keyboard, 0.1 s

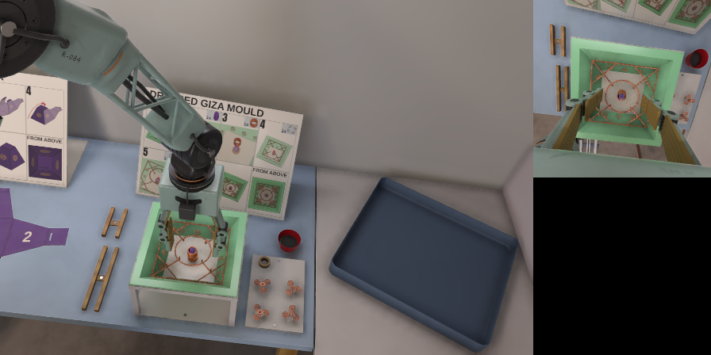R -72 984 678, 0 100 1, 100 0 -9, 96. Camera 1126, 7 73 67, 99 -10 0

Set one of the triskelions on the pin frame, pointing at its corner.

> d9 r12 s1 e1 x40
